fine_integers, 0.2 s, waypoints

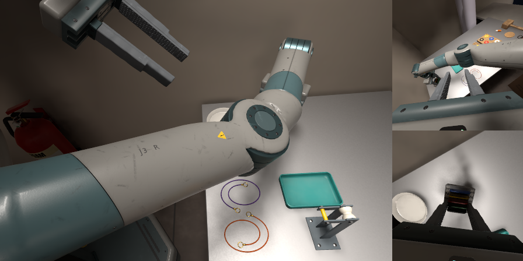R 784 -165 50, -1 0 -100, 33 -95 0, 59. L 443 -157 439, 44 -60 -67, -87 -45 -18, 45. Camera 304 -429 641, 33 54 -78, 79 -61 -9
78368,-16478,4981,-30976,-5176,128,5893,44277,-15670,43889,22025,-14601,11080,4488

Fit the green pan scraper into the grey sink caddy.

78450,-16501,4719,-30990,-5043,136,7411,44340,-15672,43870,22023,-14594,11100,4488
